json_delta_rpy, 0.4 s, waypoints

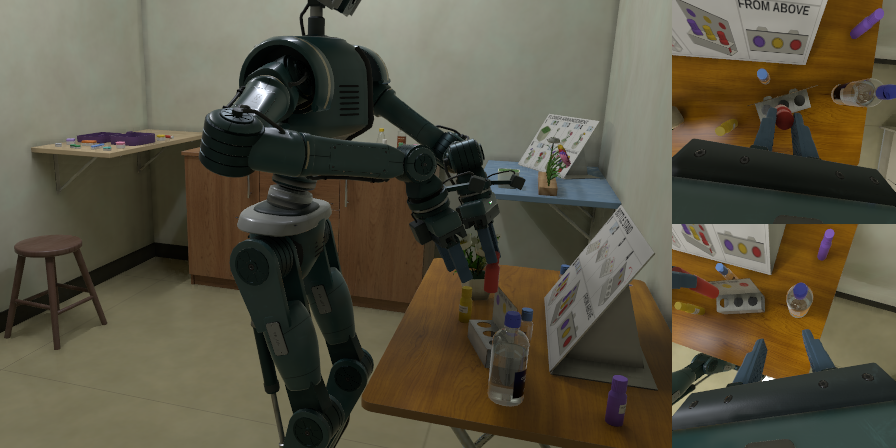R 412 -289 236, 38 23 -90, 52 -85 0, 50. L 455 -90 209, 34 -4 -94, -12 -99 0, 21. Base. Camera 542 -1323 576, -32 91 -25, 94 33 2

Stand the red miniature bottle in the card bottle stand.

{"right": {"position": {"x": 0.3, "y": 0.1, "z": 0.1}}, "left": {"position": {"x": 13.3, "y": -54.9, "z": -66.3}, "rotation": {"roll": -0.4, "pitch": 0.2, "yaw": 4.3}, "grip": 0.00}, "base": {"forward": -0.2, "left": 0.1, "turn_left": 0.0}}
